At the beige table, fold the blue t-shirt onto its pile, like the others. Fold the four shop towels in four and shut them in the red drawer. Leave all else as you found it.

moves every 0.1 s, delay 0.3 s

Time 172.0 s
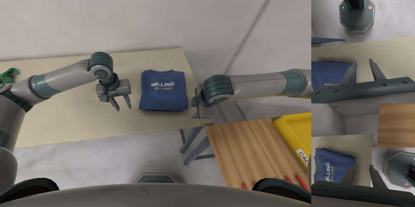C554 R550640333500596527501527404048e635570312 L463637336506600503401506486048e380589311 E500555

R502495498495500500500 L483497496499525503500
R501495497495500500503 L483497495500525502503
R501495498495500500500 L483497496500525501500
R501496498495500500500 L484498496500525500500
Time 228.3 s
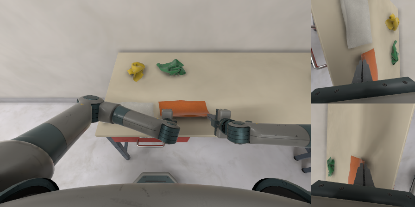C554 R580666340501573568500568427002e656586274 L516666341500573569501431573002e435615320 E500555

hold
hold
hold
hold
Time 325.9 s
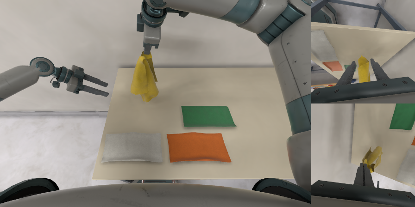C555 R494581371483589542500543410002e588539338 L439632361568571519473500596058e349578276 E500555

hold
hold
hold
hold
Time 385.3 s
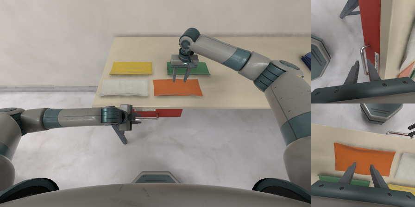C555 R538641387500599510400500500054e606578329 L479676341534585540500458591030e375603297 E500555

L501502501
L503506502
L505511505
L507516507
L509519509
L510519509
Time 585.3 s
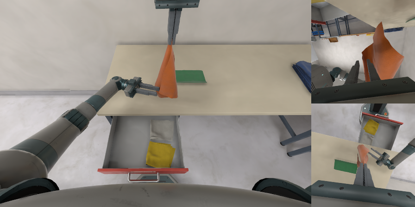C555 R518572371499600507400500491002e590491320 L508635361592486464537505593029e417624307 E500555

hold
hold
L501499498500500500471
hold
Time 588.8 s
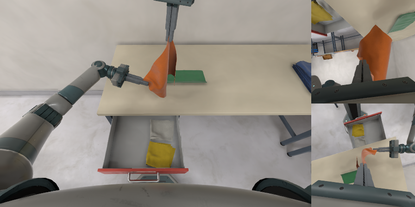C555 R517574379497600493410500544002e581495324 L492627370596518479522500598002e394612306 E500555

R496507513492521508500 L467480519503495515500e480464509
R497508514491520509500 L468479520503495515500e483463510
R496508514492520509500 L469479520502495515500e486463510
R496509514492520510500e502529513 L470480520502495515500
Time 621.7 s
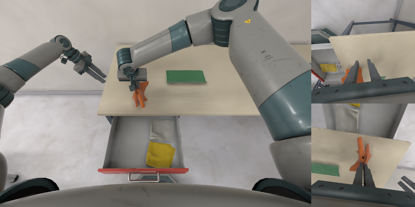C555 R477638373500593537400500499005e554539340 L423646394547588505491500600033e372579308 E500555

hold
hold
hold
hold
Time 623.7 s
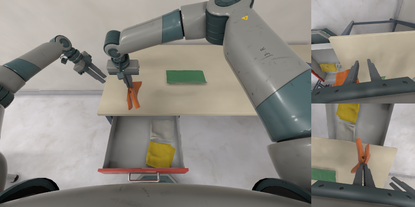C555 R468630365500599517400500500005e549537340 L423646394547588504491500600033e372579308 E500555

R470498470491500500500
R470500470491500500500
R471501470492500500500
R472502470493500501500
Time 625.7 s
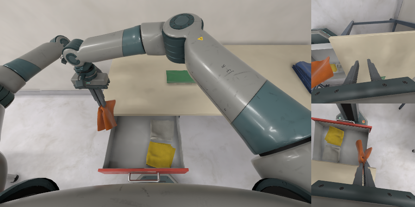C555 R439632337500599490400500500005e522547333 L424646394547588504491500600033e372579308 E500555

hold
hold
hold
hold
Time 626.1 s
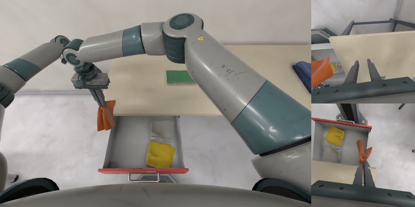C555 R439632337500599490400500500005e522547333 L424646394547588504491500600033e372579308 E500555

R498499497
R494499495500500502500
R487499492500500504500
R482500489500499506500
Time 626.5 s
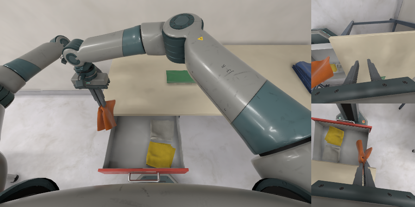C555 R439632337500599490400500500005e522547333 L424646394547588504491500600033e372579308 E500555

R477501485500499508500
R474502483500499509500
R472503482500500510500e492509497
R473505482500500510500e494510497
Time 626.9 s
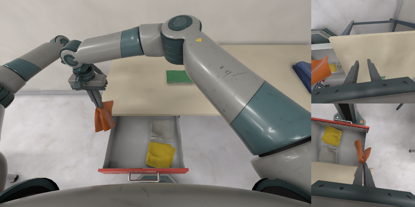C555 R435632335496599490400496500005e521548332 L424646394547588504491500600033e372579308 E500555

R474511482500500510500e494513497
R475517483500500510500
R479523485500500509500
R483527486500500507500
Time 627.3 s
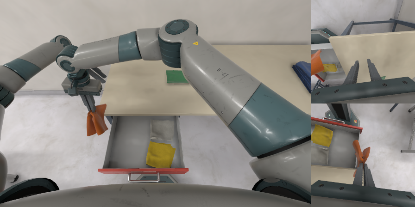C555 R426634330486598489401486500005e519550332 L424646394547588504491500600033e372579308 E500555

R490530490500500505500
R495532492
R499534494
R500535495
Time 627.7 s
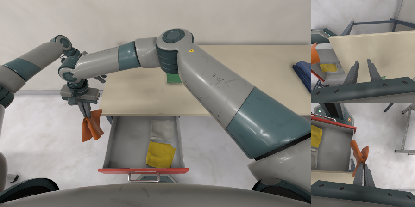C555 R420641325478597489403478500005e518556331 L424646394547588505491500600033e372579308 E500555

R501536497e495522494
R501536498
R503536498501500500500
R505536499502500500500
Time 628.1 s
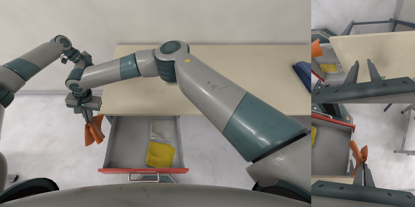C555 R419652324476597489403476500005e517563330 L424646394547588505491500600033e372579308 E500555

R510534499504501500500e504526496
R515530500505501500500e512526499
R522526500506501501500e516523503
R527523501507502501500e520514506
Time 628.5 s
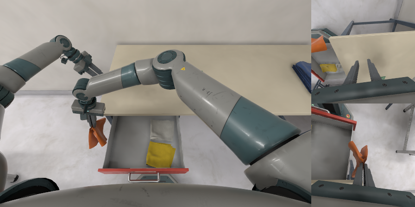C555 R419663324476597490403476500005e516570328 L424646394547588505491500600033e372579308 E500555

R531520501507502500500
R532517501507502500500
R534515500507502500500
R534513500507501500500
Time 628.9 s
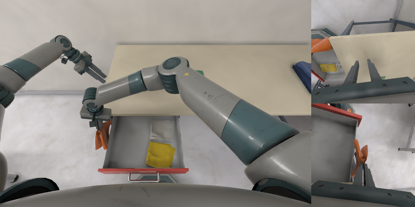C555 R425672324476597496403476500005e521576329 L424646394547588504491500600033e372579308 E500555

R536513500506501500500
R535511500506501500500e523500508
R536511501506502500500e522501507
R535510500506502500500e523499507
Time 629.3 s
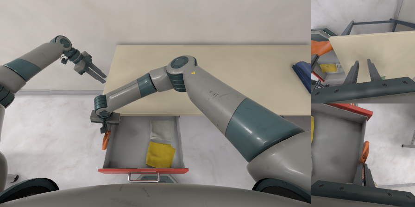C555 R435677325476597504403476499005e528577332 L424646394547588504491500600033e372579308 E500555

R536509500506502499500
R536509499505501500500
R537508499505501500500
R537508499505501501500
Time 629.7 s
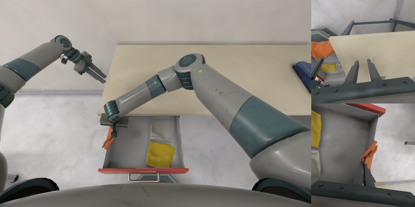C555 R446680325476596511403476500005e535577334 L424646394547588504491500600033e372579308 E500555

R534506499505501502500
R530505499505501502500e527506503
R524504499504501502500e521504502
R517502499
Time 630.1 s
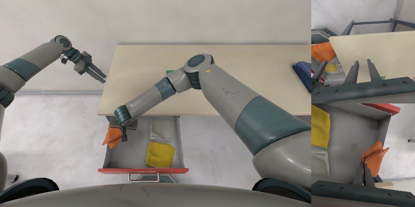C555 R456683325476596516403475500005e544578336 L423646394547588504491500600033e372579308 E500555

R511501499
hold
hold
hold
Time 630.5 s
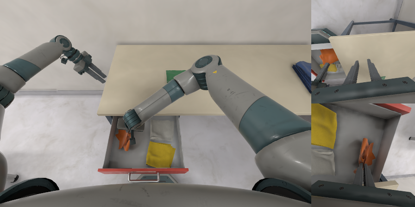C555 R463684325474594520404473499005e551580337 L423646394547588504491500600033e372579308 E500555

R501499499
R501499499500500501500
hold
hold
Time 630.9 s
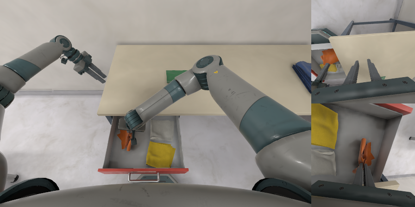C555 R464685325474594520404473499005e552580337 L423646394547588505491500600033e372579308 E500555

hold
hold
hold
hold
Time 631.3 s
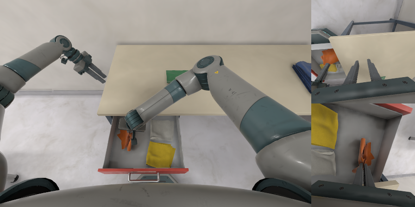C555 R464685325473594520404473499005e552580337 L423646394547588504491500600033e372579308 E500555

hold
hold
hold
hold
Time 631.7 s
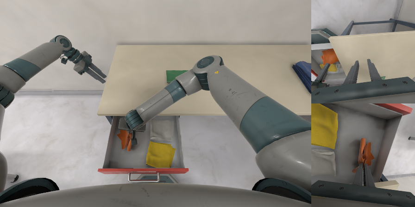C555 R464685325473594520404473499005e553581337 L423646394547588504491500600033e372579308 E500555

hold
R499497499499501500500
R498495500498501499500
R496491500496502498500
R494488501494503497500
R492484502492505497500
R490482502491506497500
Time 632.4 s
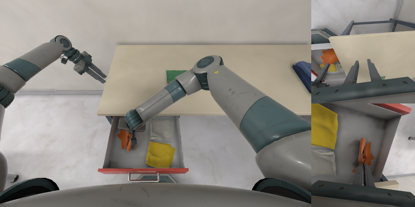C555 R464684325473594520404473500005e552580337 L423646394547588504491500600033e372579308 E500555

R489481501490507497500
R488481502489507498500e490485502
R489481502489507498500
R489482503489508499500
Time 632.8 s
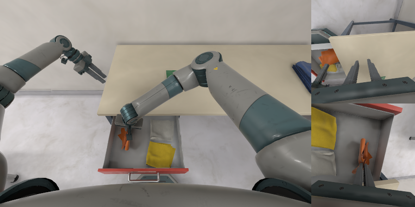C555 R462681326477596514403476506005e550576337 L423646394547588504491500600033e372579308 E500555

R490483503489508499500
R490484503490509500500
R491484503490509500500
R491485503491509500500
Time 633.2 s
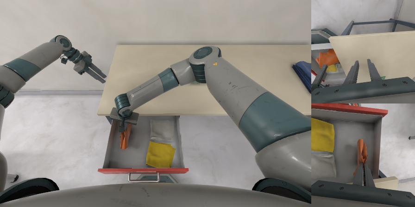C555 R458675327480598504403480516005e547572338 L423646394547588504491500600033e372579308 E500555

R492487503491509500500
R493489503492508500500
R495491503494507500500
R497493502496505500500
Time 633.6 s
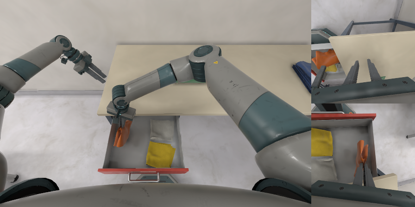C555 R455671328481598496405483527005e546571338 L423646394547588505491500600033e372579308 E500555

hold
hold
hold
hold
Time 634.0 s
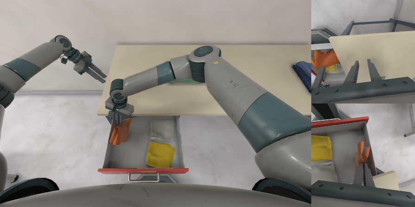C555 R453668330481598490408485536005e546572338 L423646394547588504491500600033e372579308 E500555

hold
hold
hold
hold
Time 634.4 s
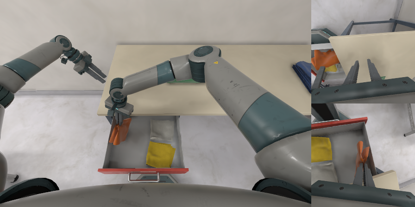C555 R453667330480597489408486537005e546572338 L423646394547588504491500600033e372579308 E500555

hold
hold
hold
hold
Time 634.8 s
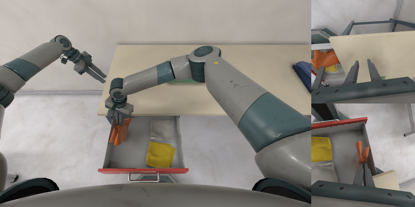C555 R453667330480597489408486537005e546572338 L423646394547588504491500600033e372579308 E500555

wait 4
R502500497
R503502495502500499500
R506505492503500499500
R507508489505499499500
R509510486506498498500
R511512483507498498500e495500499
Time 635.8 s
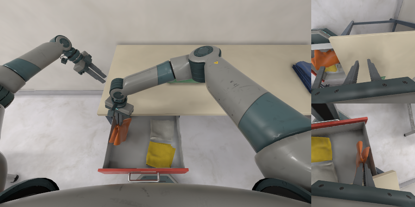C555 R453668329481598490408486537005e546572338 L423646394547588504491500600033e372579308 E500555

R512513481508498498500e494499499
R512513480509498499500
R512513479510497499500
R512513478510497500500
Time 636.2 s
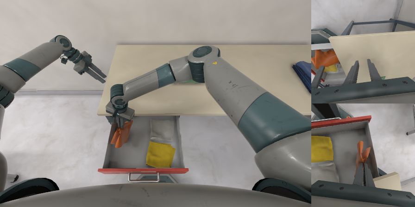C555 R455671326483598495407485535005e545572338 L423646394547588504491500600033e372579308 E500555

R511513478510497500500
R512513477510497501500
R511512477511496501500e498520495
R510512476511496501500e503530493
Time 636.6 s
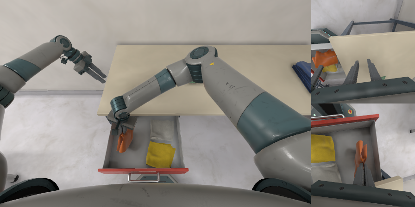C555 R458675320484599504406483531005e543572337 L423646394547588504491500600033e372579308 E500555

R508510476511496502500e506538490
R508509475510496502500e508542488
R507507475509496501500e508543486
R506506474508495501500e506541485
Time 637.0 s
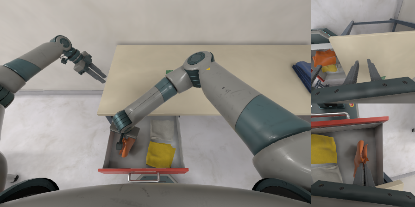C555 R462679313483597515405479525005e543577336 L423646394547588504491500600033e372579308 E500555

R505505474508495500500e501535486
R505505473507495500500e501533485
R504505472505494500500e502532485
R504505472503494500500
